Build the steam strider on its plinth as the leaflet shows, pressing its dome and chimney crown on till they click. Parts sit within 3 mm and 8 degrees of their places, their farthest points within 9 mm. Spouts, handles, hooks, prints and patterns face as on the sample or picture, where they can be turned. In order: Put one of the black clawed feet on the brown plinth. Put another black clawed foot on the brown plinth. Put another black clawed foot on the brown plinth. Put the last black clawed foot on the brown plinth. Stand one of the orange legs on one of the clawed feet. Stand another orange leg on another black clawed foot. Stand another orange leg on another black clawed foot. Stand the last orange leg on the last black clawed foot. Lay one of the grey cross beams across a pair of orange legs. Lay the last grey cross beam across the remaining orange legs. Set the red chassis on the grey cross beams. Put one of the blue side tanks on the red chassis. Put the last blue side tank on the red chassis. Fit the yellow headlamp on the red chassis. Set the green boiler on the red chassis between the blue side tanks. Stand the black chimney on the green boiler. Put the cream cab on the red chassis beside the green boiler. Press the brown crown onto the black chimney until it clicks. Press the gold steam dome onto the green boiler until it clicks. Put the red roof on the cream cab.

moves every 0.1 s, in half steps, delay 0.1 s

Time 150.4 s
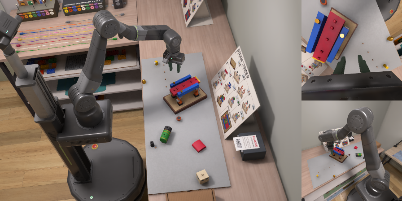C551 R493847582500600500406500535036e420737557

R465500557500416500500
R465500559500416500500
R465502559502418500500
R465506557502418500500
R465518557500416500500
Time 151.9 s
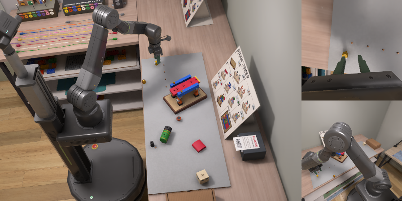C551 R466873630500600500541500409036e414750587

R489510511502480500500
R497500504502492500500
R498498500
hold
hold
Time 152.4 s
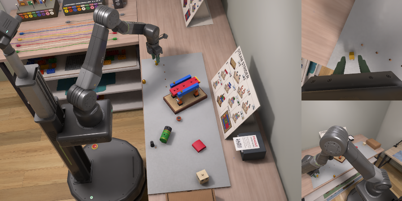C551 R463876634500600500559500419036e414752590

R498508498
R498518498
R498524498
R500522498
R500516498
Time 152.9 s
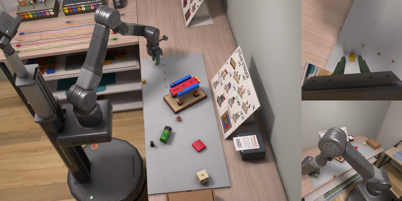C551 R463880634500600500559500419036e414754592

R500510498500500500464
R498506496
R498504498
hold
hold
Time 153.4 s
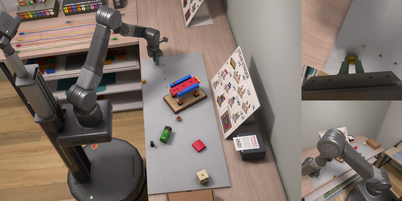C551 R463883634500600500559500419015e415756593

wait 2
R500484498
R501466496500504500500
R508438487500516500500
R519418475500530500500
R531408460500552500500
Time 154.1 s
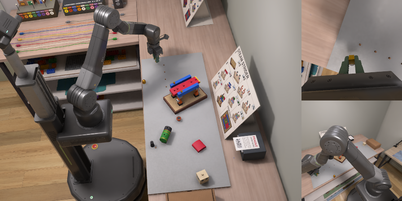C551 R465873632500600500552500415015e414752590

R542406448500570500500
R549406443500580500500
R551412441500582500500
R551428439500584500500
R551450441498584498500
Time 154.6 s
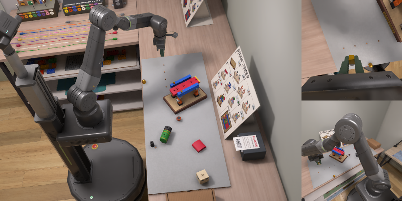C551 R477849618499600501486501401015e413741574

R551474441498584498500
R551492441500584500500
R551498439500584500500
R551500437500582500500
R549498439500582500500
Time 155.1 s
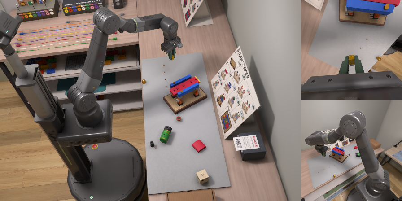C551 R492844602500600500419500441015e419740566

R549498439498584500500
R551498439498584498500
R551498439500584498500
R549498439500584500500
R551498441500584500500
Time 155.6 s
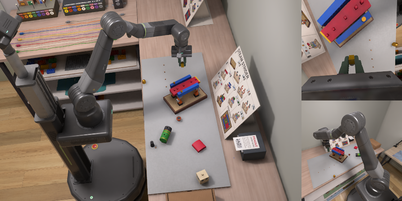C551 R506844586500600500401500516015e427743561

R551500441500584498500
R549504441500582498500
R544514446500574500500
R537522455500562500500
R523520471500540500500
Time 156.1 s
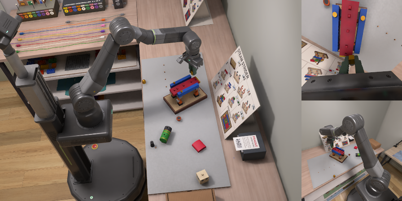C551 R519847571500600500439499579015e436748555

R510510485500520500500
R501504494500508498500
hold
R498498500500500500500
hold
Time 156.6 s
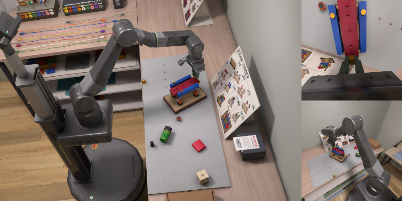C551 R522849568500600500451500587015e439750554

hold
R496504499
R496510499
R498510498
R498506498
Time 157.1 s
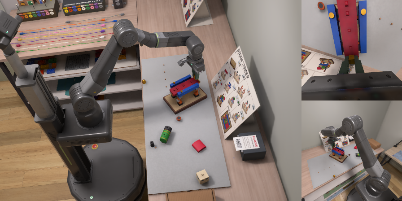C551 R522851568500600500451500587015e440750554

R500504498
R500506500
R500514500
R496520500
R496516499
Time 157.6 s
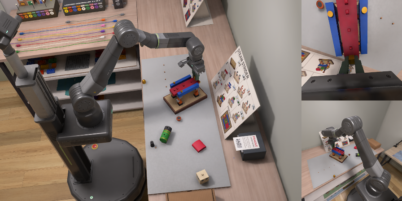C551 R522853568500600500451500587015e441751554

hold
hold
R496506499498500500510
R496500500
hold
hold
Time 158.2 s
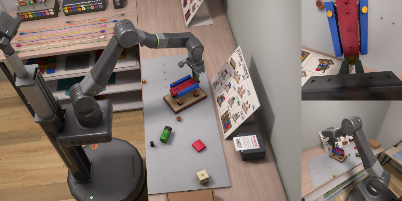C551 R522853568500600500451500587015e441751554

R498498498
R498494498
R498482498
R498470498
R495462493502498500500
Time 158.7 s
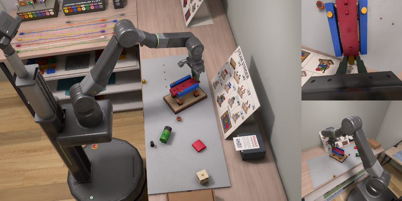C551 R522852568500600500451500587025e440751554

R490462481502496500535
R472474457500490500500
R458490435500484500500
R447498414500478500500
R441500403500474500500
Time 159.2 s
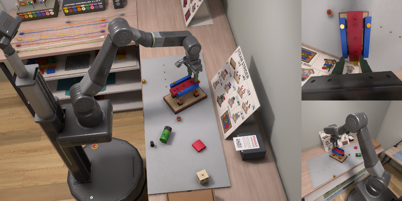C551 R516845560500600500445500583053e434744549

R437500399500474500500
R437504399500474500500
R437518399498474500500
R437532397498472500500
R437544399500472500500
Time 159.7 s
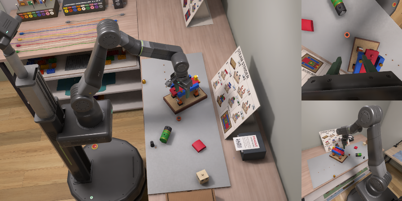C551 R500847533500600500426500567060e424735536

R437552399500474500500
R437556399498474500500
R437556401498474500500
R443548412498476500500
R453536427500480500500
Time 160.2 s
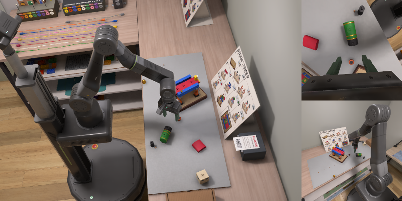C551 R483862505500600501411500546060e424734524

R468522452500488500500
R483510474498494500500
hold
R498500500
hold
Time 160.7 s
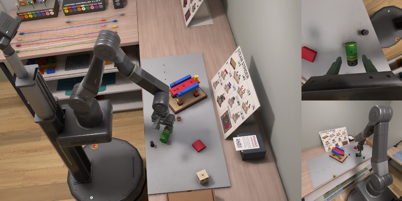C551 R476867494500600500407500536060e425735518

hold
R498498500
hold
R498504500
R498516500
R498528500
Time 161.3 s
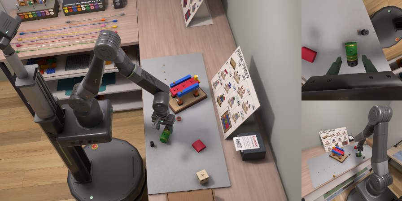C551 R476868494500600500407500537060e425736518

R498536500
R498536502
R498532502
R498524500
R498516500
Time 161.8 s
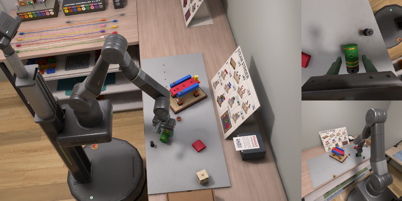C551 R476878494500600500407500537060e432740517

R498508500500500500460
R498504500500500500460
R498502500500500500460
R498500500500500500460
R498498502500500500461
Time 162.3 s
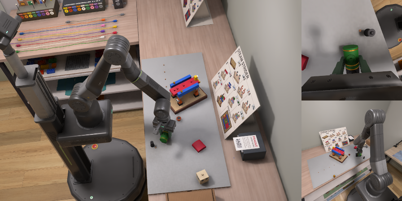C551 R476880494500600500407500537039e434742517

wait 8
R496498502
hold
hold
hold
R500484500
R500464504
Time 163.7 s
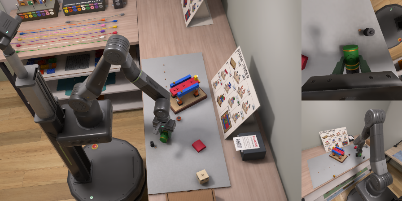C551 R476880494500600500407500537039e434742517

R506438517500504500500
R514418532500510500500
R525406555500516500500
R533406572500520500500
R538408582500524500500
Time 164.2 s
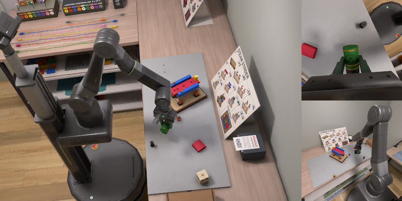C551 R480863501500600500410500543039e423734522

R541412586500526500500
R541428586500524500500
R541448586502524500500
R541472584502524498500
R541490584500524498500
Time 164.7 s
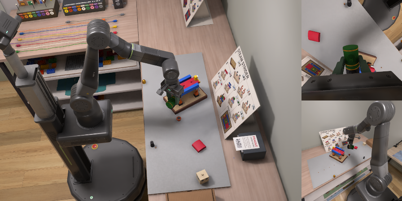C551 R491842524500600500422500563039e416730532

R539498584500526500500
R539500586502526500500
R541500584502524500500
R538500582500524500500
R534506574500522500500
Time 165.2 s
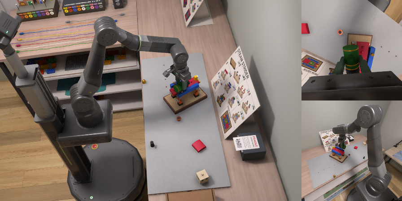C551 R502841547500600500439500579039e423735542

R528514563502518498500
R519520540502512498500
R508520519
R502512504500502500500
hold
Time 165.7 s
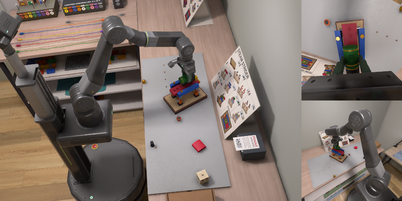C551 R509845561500600500451500587039e430741549

hold
hold
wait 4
R498504496
R496510497
R498510498
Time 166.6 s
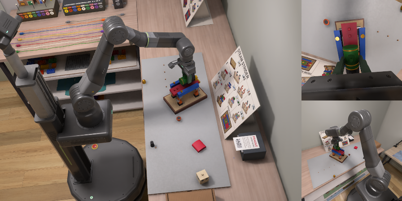C551 R509847561500600500451500587039e430741549

R498506500
R500502498
R500504498
R498516498
R496524499
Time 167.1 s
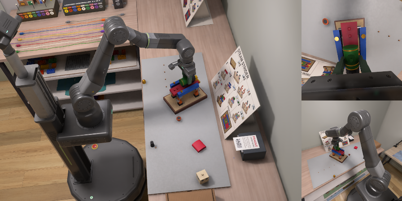C551 R510849561500600500451500587039e431742549

R496520499
hold
hold
R496508499500500500510
R496500499
hold
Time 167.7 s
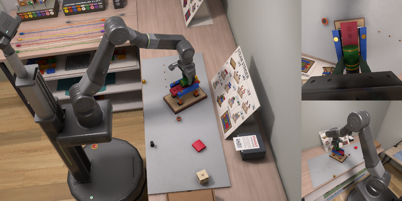C551 R509850561500600500451500587039e432742550

hold
hold
R498494498
R498482498
R500466498
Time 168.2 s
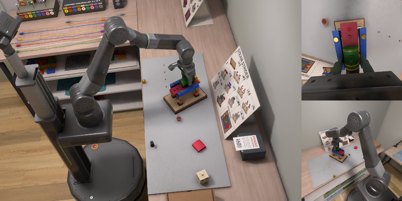C551 R509850561500600500451500587049e431742550

R498440498
R495424495500500500489
R485436480
R473462461
R458490437
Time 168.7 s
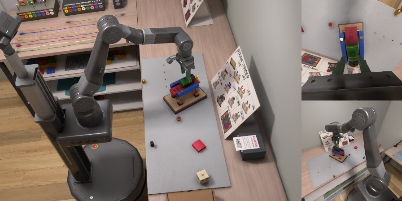C551 R507835558500600500451500587038e425737547

R443512416
R435532403
R433544400
R435552399
R433558400
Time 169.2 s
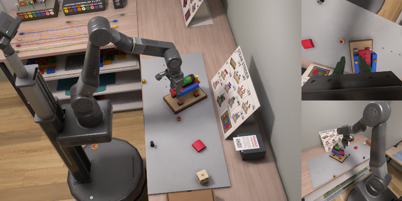C551 R492842534500600500451500587038e416731537

R433560400
R433560400
R433558402
R433558402
R433558402
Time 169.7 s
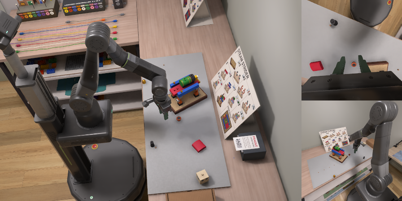C551 R474859507500600501451500587038e415730526

R433556404500498500500
R441548413
R450538426498500500500
R468522452
R483510476
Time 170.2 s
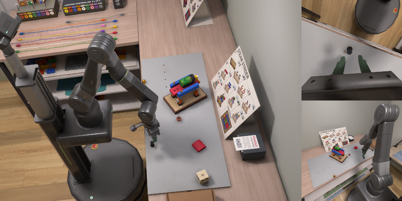C551 R459872484500600501451499587038e420733513

R495502493
hold
hold
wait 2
R498500502
R499500504
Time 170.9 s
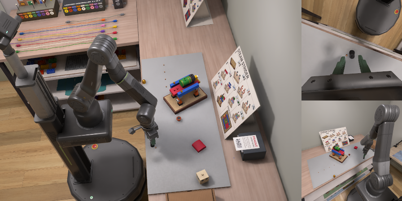C551 R458873482500600500451500587038e421734511

hold
hold
hold
R500516500
R500532500
R498538500
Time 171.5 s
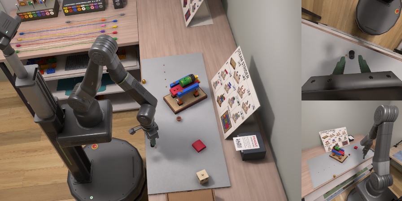C551 R458875482500600500451500587038e422735510

R498536500
R498526502
R498514502500500500462
R498506500
hold
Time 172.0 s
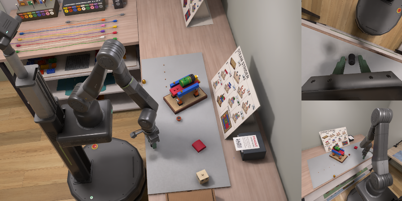C551 R458882482500600500451500587038e429739508

R498500500
R498500502
hold
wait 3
R498494502
R498484502
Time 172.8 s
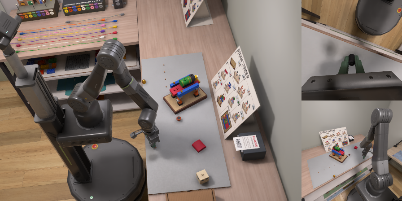C551 R458883482500600500451500587017e430740508

R503464506
R510448517
R525438539
R542434563
R557434584
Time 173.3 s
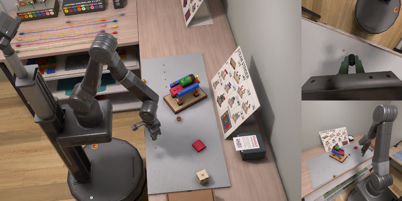C551 R462871488500600500451500587017e422734513

R564436595
R567434598
R567434598
R567434598
R569436598
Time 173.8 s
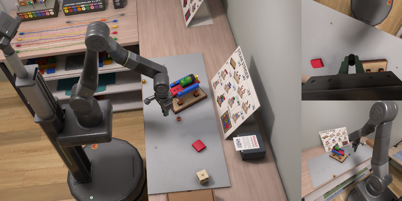C551 R480853514500600500451500587017e415730527

R569436596
R567436596
R567438596
R567444598
R567460596
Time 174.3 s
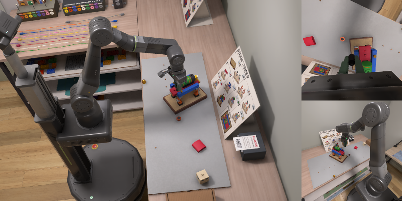C551 R499835541500600500451500587017e417731537

R566480594
R559498585
R549510572
R530518545
R515522522
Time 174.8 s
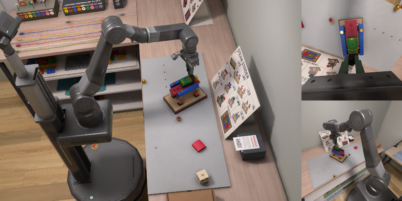C551 R515833564500600500451500587017e429740548

R505512505
hold
R498498498
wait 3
R498500496
hold
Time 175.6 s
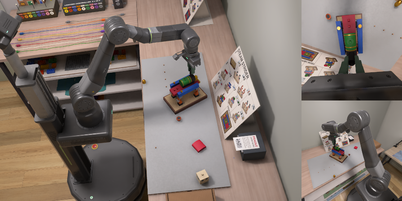C551 R516836565500600500451500587017e431742550

hold
R496498499
hold
R498498498
R498502498
R498508498
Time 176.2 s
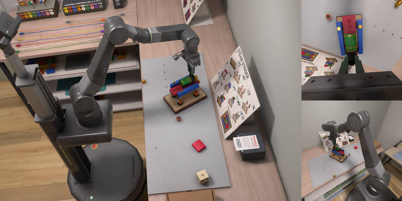C551 R516836565500600500451500587017e431742550

R498510498
R498508498
R498506498
R500504500
R500510500
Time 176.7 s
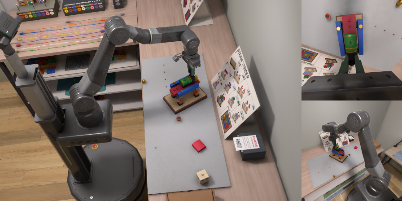C551 R516838565500600500451500587017e432743550

R496518499
R496518499
R496512499
hold
hold
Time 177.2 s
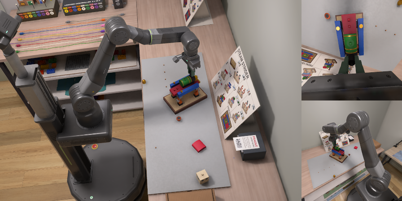C551 R516840565500600500451500587017e433743550

R496506499500500500510
R496500499500500500511
hold
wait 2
R498492500
R498482500
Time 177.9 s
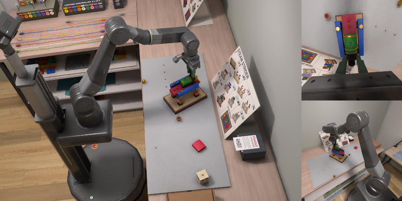C551 R516840565500600500451500587028e432743550

R498466498
R499440490500498500500
R499424478500494500538
R500436450500484500500
R500462417500474500500
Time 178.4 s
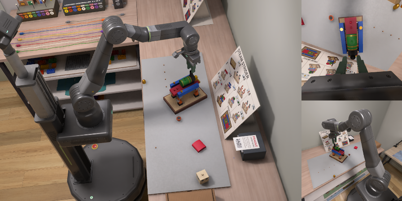C551 R516828563500600500449500586028e429740548

R503484393500468500500
R501496379500464500500
R500508375500462500500
R500516373500462500500
R502532375498462500500
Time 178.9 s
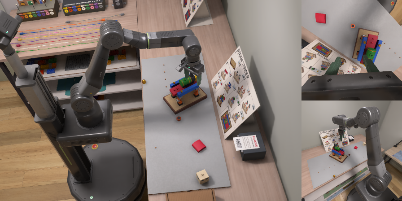C551 R516824535500600501425500567066e428737536

R502546375498462500500
R502554375500460500500
R500558375500460500500
R500560375500462498500
R500558375498462498500
